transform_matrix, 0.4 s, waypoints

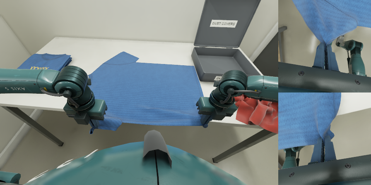R 382 -236 861, -3 0 -100, 0 -100 0, 4. L 301 191 906, -1 1 -100, 0 -100 -1, 4. Base. Head 6 49. Camera 107 8 1320, 66 7 -75, 10 -99 0
right matrix: 0.999 0.004 -0.032 0.382 0.004 -1.000 -0.003 -0.236 -0.032 0.003 -0.999 0.861; gripper: 0.004
left matrix: 1.000 0.004 -0.009 0.301 0.004 -1.000 0.009 0.191 -0.009 -0.009 -1.000 0.906; gripper: 0.004
base: 0.000 0.000 0.000
head: 0.102 0.850

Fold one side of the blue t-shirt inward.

right matrix: 1.000 0.004 -0.006 0.370 0.004 -1.000 0.000 -0.235 -0.006 0.000 -1.000 0.848; gripper: 0.006
left matrix: 1.000 0.003 -0.011 0.277 0.003 -1.000 0.008 0.191 -0.011 -0.008 -1.000 0.870; gripper: 0.000
